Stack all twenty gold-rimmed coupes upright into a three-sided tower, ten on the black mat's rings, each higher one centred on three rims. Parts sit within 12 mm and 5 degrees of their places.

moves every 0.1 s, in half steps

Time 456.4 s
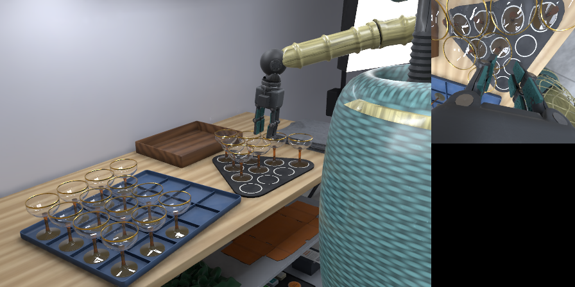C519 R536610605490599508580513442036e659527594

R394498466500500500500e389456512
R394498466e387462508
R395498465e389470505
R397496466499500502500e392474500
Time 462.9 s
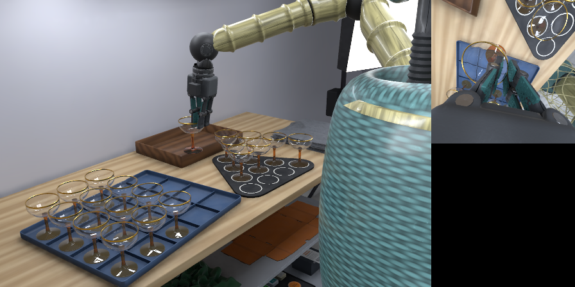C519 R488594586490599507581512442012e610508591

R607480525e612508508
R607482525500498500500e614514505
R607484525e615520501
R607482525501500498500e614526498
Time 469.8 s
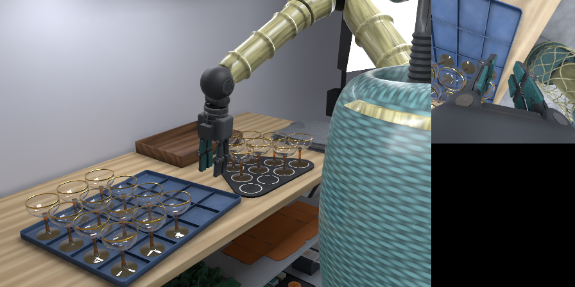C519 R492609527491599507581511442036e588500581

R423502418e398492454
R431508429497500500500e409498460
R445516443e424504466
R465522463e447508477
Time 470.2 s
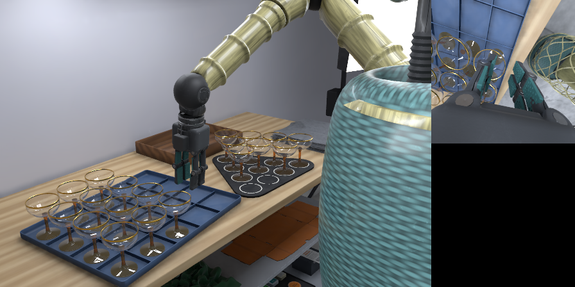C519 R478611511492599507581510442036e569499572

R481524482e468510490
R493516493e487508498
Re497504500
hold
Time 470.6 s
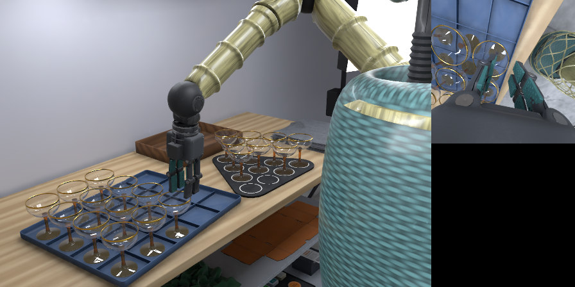C519 R476615509491599506581511442036e564501571

hold
hold
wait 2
R502500501
hold
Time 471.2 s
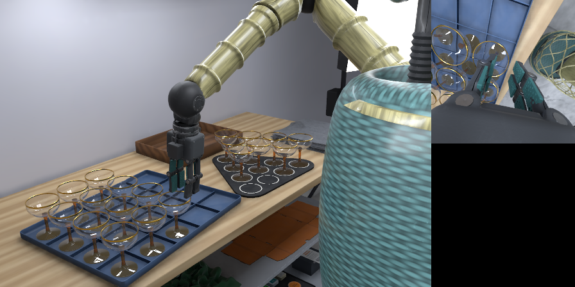C519 R476615509491599506581511442036e564501571

hold
hold
R498514499
R498528499
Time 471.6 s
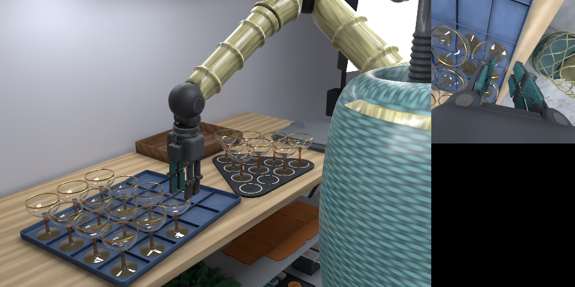C519 R476617509491599506581511442036e564501571

R498538499e480516501
R500538497e482518502
R501532498e484514501
R501524498e488510499
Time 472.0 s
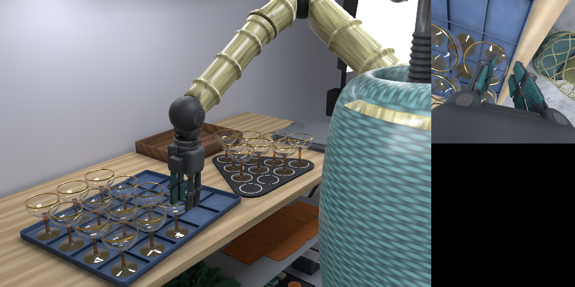C519 R476624509491599506581511442036e560504571

Re494504498
R500502500
hold
R500500500502500501464
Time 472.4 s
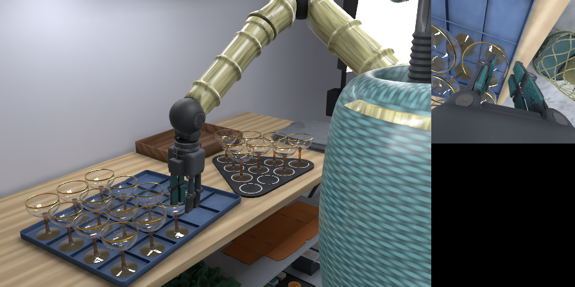C519 R476625509491599506581511442036e560505571

hold
R498500499500500500500
hold
hold
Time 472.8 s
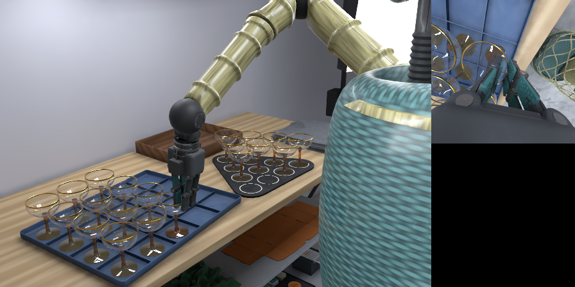C519 R476625509491599507581511442012e559504570

hold
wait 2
R500482500
R500462500e518488503
R502432501e532476503
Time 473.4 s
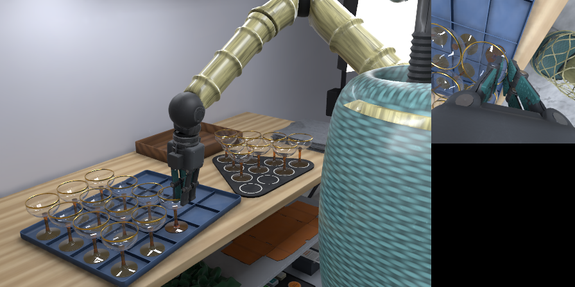C519 R475621509491599506581511442012e561503571

R510416507e547468504
R526412526e570468513
R544426548e589478526
R560448567e601490537
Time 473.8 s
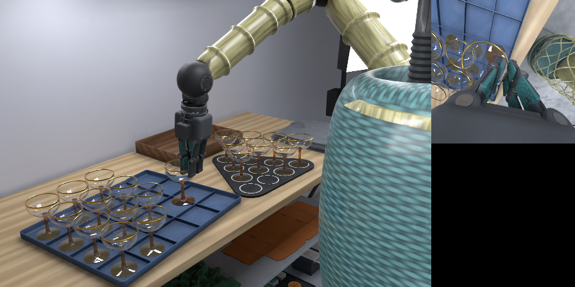C519 R482602516490599506581512442012e576497574

R570468577e606502544
R574478579e610510542
R574482579e611514537
R574482582e613516534
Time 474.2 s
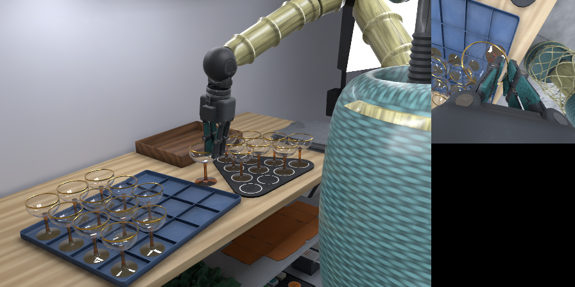C519 R498598533490599506581511442012e600499583

R574480582e614520529
R573480581503500500500e614526527
R574480579e614530522
R573482581e613534517
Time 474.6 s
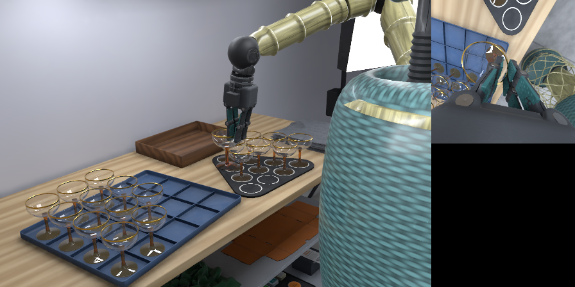C519 R514593551490599507581512442012e625504589

R573482581e612538511
R573482581e609542509
R574480582e607546505
R574486582
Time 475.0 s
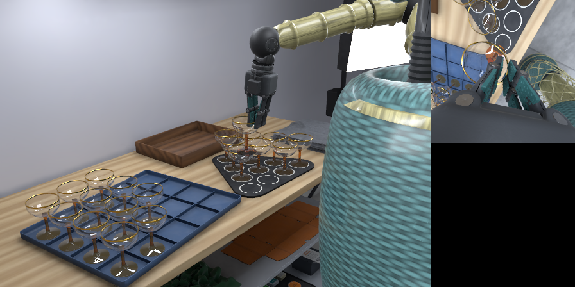C519 R530589568490599507581512442012e649514591

R573494581502500501500
R569516576
R563542570e574570503
R547570555e551566507
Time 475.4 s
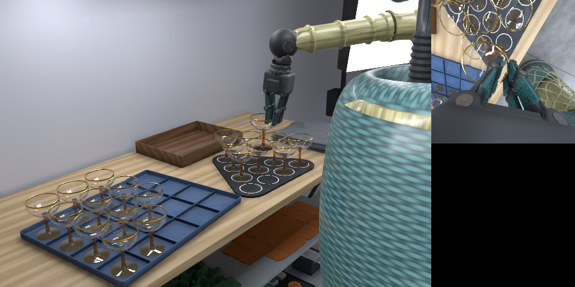C519 R544595584489599507581513442012e668527591

R531590536e529554508
R516588519e510540510
R505574506e500528510
R501556498
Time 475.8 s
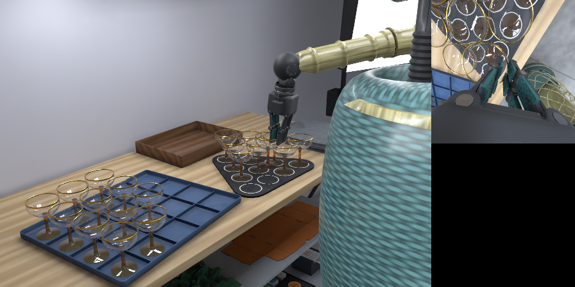C519 R547613588490599507581513442012e672537593

R500538497
R500516500
R500504500
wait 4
R500498497
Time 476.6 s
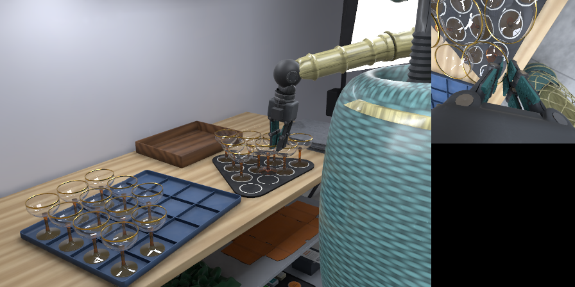C519 R547616588490599507581513442012e671538594

R498498496
hold
hold
hold
R501510498
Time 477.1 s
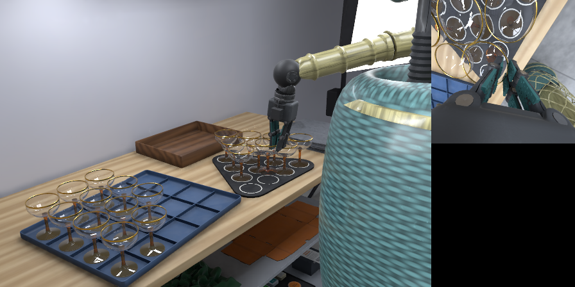C519 R547616587490599507581513442012e671538594

R501524498503500500500
R501530498
R498528499
R500524497500500500500
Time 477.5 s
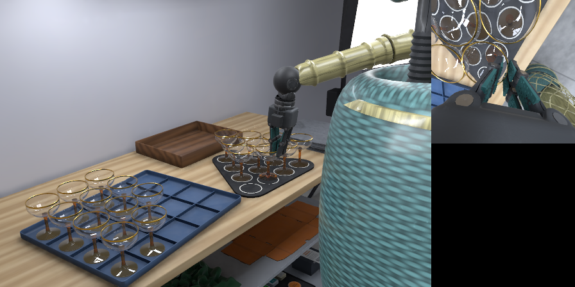C519 R547622587490599508581513442012e670538595

R501516498
R500508500
hold
hold
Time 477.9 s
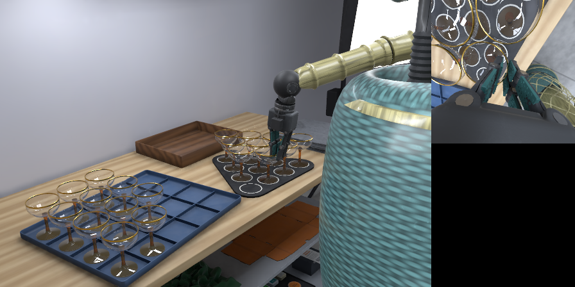C519 R547624587490599508581513442012e669539595

R500500500
hold
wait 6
R498500499500500500524
hold
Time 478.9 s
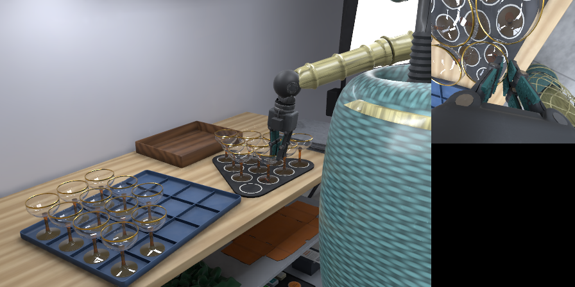C519 R547624587490599508581513442012e669539595

hold
hold
hold
hold
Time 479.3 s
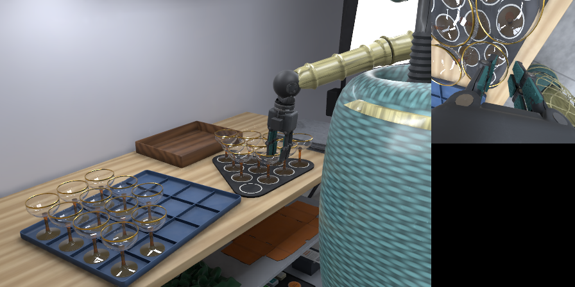C519 R547624587490599508581513442036e669539595

hold
hold
R501478498
R496458495
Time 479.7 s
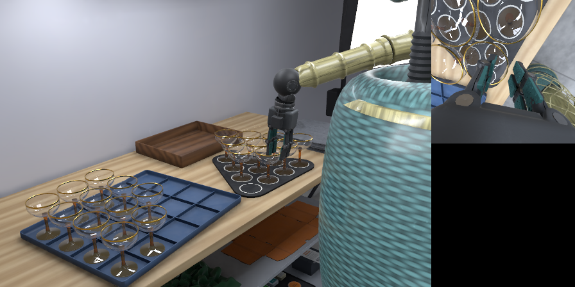C519 R547621587490599508581513442036e670539594

R476442483
R451440465
R427458451e414438507
R414480439e391440511
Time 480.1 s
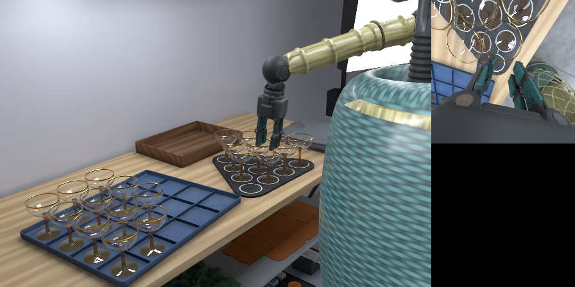C519 R536611579490599508581513443036e660528595

R409494435498500499500e381444509
R409498435e380450503
R409498435e381458499
R409496435e380464493
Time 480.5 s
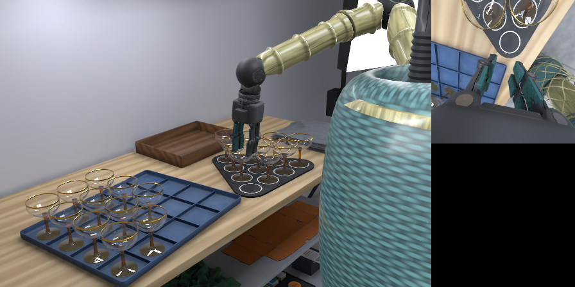C519 R516610565491599508581512442036e634517595

R408498437e382468490
R408498437e384474484
R409498435e386478481
R410498436e390482476
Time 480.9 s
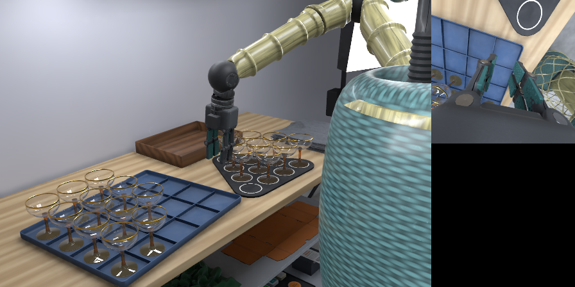C519 R497610551491599508581512442036e608510592

R409498435497500500500e389486473
R408498437e392492470
R408498437e395494465
R408498437e399496463
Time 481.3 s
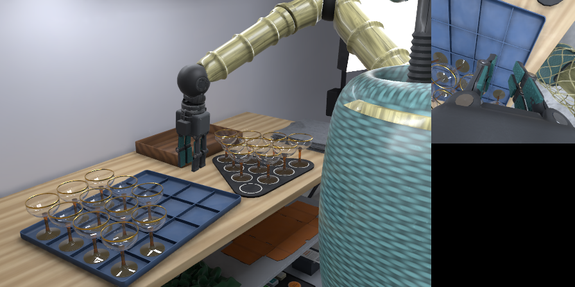C519 R477610538492599507581511442036e584507585

R410498436e401500459
R412502440e407504458
R424508448e418510464
R439516459e432514471
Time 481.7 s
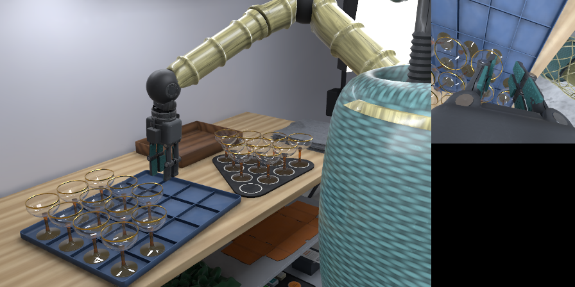C519 R460611525492599507581510442036e564508576

R460522474
R480522486
R493514495
hold
